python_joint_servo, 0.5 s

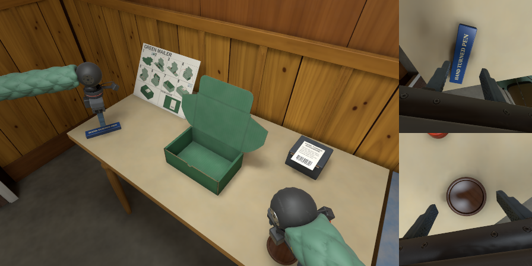R joints 114 66 -113 120 -94 82 -96, 690 -374 56, 18 -11 -98, -51 -86 0, 110. L joints 104 68 -99 107 97 -97 11, 705 449 76, -8 4 -100, -48 -88 0, 56. Torso joints 460. Base. Camera 361 -347 697, 57 45 -69, 60 -80 -2
right.servo_j([1.994, 1.143, -1.980, 2.091, -1.645, 1.440, -1.671])
right.gripper.move(0.110)
left.servo_j([1.813, 1.179, -1.736, 1.873, 1.692, -1.686, 0.190])
left.gripper.move(0.056)
torso.move(0.460)
base.move(0.000, 0.000, 0.000)

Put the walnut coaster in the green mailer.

right.servo_j([1.994, 1.142, -1.980, 2.090, -1.645, 1.441, -1.672])
left.servo_j([1.789, 1.196, -1.745, 1.876, 1.668, -1.664, 0.176])
